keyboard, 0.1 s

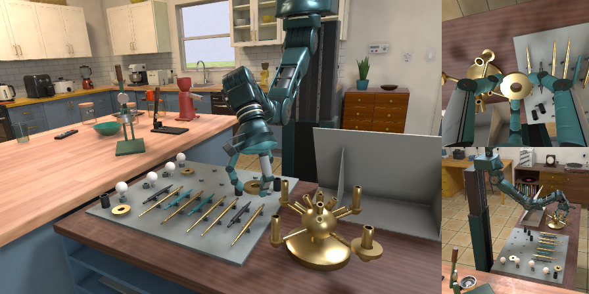R 66 303 611, 1 100 2, -35 -1 94, 49, tips 0 -31 152, 29 17 152, -29 17 152. Base. Camera 481, -2 31 95, 100 6 0

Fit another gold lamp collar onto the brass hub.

> d9 r2 s18 q1 x15
